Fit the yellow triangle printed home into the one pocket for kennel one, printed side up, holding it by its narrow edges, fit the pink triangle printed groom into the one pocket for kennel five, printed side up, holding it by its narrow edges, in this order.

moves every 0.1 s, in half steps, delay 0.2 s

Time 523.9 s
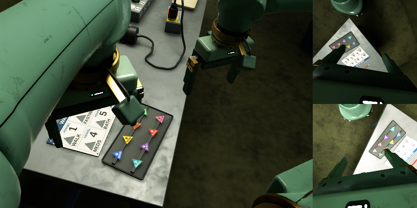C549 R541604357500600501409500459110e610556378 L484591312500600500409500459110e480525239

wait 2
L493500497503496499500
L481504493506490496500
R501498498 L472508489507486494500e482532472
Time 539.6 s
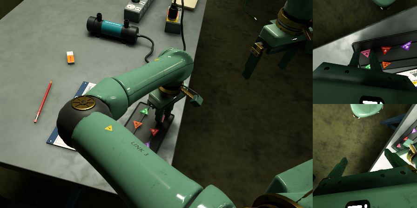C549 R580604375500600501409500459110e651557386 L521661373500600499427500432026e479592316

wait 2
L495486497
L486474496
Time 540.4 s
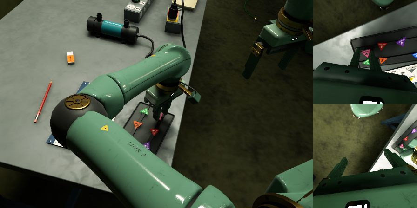C549 R580604375500600501409500459110e651557386 L514655372500600500427500431026e474588311

L395496479500496500500
L395506479500496500500
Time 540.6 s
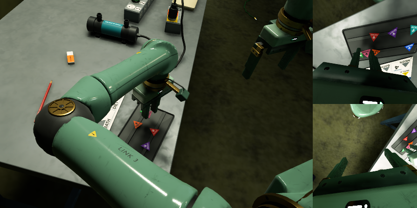C549 R580604375500600501409500459110e651557386 L501653369500600500429500430026e469587305

L405512482500496500500
L418516486500496500500
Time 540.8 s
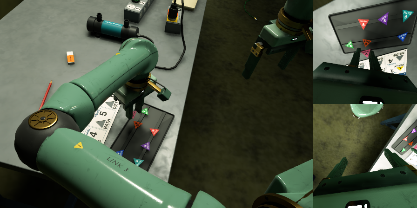C549 R580604375500600501409500459110e651557386 L489653367501600500430501429026e466588299

L443520489
L464522492501498503500
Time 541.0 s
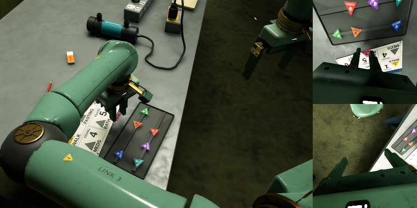C549 R580604375500600501409500459110e651557386 L482655365501600500430501428026e464589296

L484516497501498503500
L496510498
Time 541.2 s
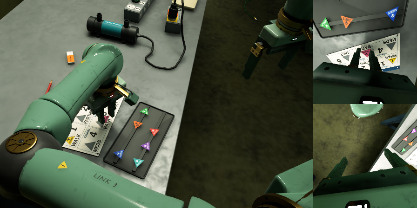C549 R580604375500600501409500459110e651557386 L477657364501600500431501428026e463590294

L500506500
hold
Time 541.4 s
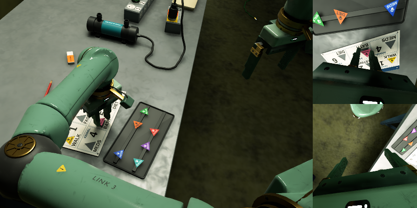C549 R580604375500600501409500459110e651557386 L475659364500600500431500427026e463591294

hold
hold
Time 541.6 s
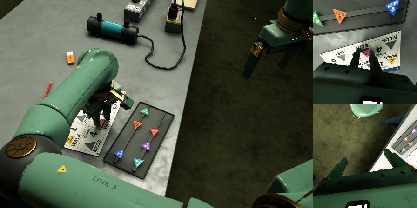C549 R580604375500600501409500459110e651557386 L475660364500600500432500427026e463591294

hold
L501504503
L500508504
L501508503
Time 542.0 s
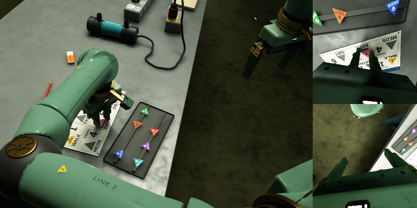C549 R580604375500600501409500459110e651557386 L475660364500600500432500427026e463591294

L500506500
L501506498
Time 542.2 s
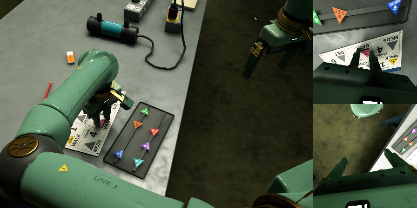C549 R580604375500600501409500459110e651557386 L475661365500600500432500427026e464592295

L501506498
hold
